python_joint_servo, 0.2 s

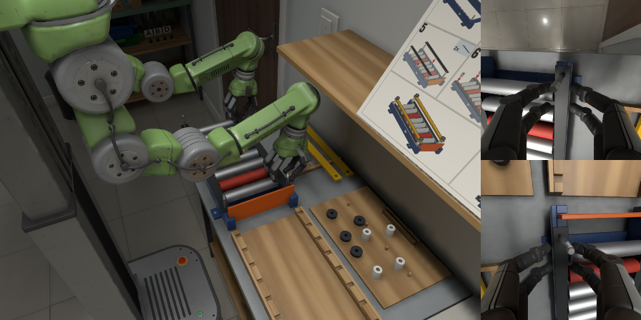R joints -8 -2 49 55 122 148 -51, 478 -130 65, -18 1 -98, -98 -1 18, 30, tips 18 -22 147, 18 23 146, -18 24 145, -18 -22 146. L joints 0 -1 43 63 65 -154 -114, 477 197 65, -18 0 -98, 98 1 -18, 30, tips 18 23 147, 18 -23 147, -18 -23 147, -18 23 147. Torso joints 774. Base. Camera 118 -758 799, 25 69 -68, 92 -39 -5
right.servo_j([-0.147, -0.043, 0.863, 0.964, 2.135, 2.575, -0.891])
right.gripper.move(0.030)
right.move_thumb(0.018, -0.022, 0.147)
right.move_index(0.018, 0.023, 0.146)
right.move_middle(-0.018, 0.024, 0.145)
right.move_ring(-0.018, -0.022, 0.146)
left.servo_j([-0.002, -0.017, 0.749, 1.095, 1.142, -2.694, -1.990])
left.gripper.move(0.030)
left.move_thumb(0.018, 0.023, 0.147)
left.move_index(0.018, -0.023, 0.147)
left.move_middle(-0.018, -0.023, 0.147)
left.move_ring(-0.018, 0.023, 0.147)
torso.move(0.774)
base.move(0.000, 0.000, 0.000)

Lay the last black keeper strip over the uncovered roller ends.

right.servo_j([-0.156, -0.080, 0.876, 1.015, 2.134, 2.561, -0.874])
right.gripper.move(0.029)
right.move_thumb(0.018, -0.023, 0.146)
right.move_index(0.018, 0.022, 0.146)
right.move_middle(-0.018, 0.026, 0.146)
left.servo_j([-0.002, -0.047, 0.748, 1.157, 1.124, -2.671, -2.009])
left.gripper.move(0.031)
left.move_thumb(0.018, 0.024, 0.147)
